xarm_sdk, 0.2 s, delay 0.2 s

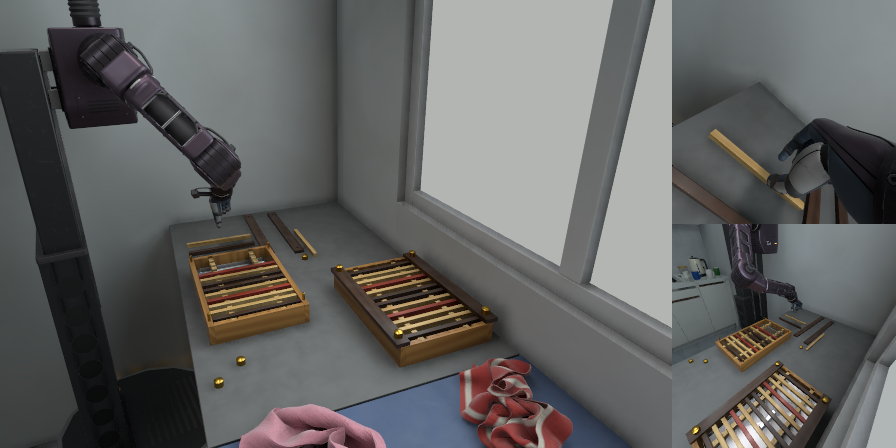R 308 2 75, 0 1 -100, 15 99 1, 11, tips 13 23 105, 13 56 105, 6 37 62, -8 33 55, -18 33 50. Base. Camera -52 -1330 614, 47 80 -38, 86 -51 -1
arm.set_servo_cartesian([308.1, 2.3, 74.6, 179.5, -0.3, 171.4])
arm.set_gripper_position(112)
arm.move_thumb(12.7, 23.0, 104.9)
arm.move_index(12.9, 55.9, 105.5)
arm.move_middle(5.6, 36.6, 61.7)
arm.move_ring(-8.0, 33.2, 54.9)
arm.move_little(-17.7, 32.9, 50.0)
base.move(0.0, 0.0, 0.0)

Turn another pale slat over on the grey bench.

arm.set_servo_cartesian([310.2, 13.1, 47.3, 179.4, -0.2, 171.4])
arm.set_gripper_position(116)
arm.move_thumb(12.5, 23.1, 104.9)
arm.move_index(12.9, 55.8, 105.4)
arm.move_middle(5.5, 36.6, 61.9)
arm.move_ring(-8.0, 33.2, 54.2)
arm.move_little(-17.5, 33.0, 49.9)
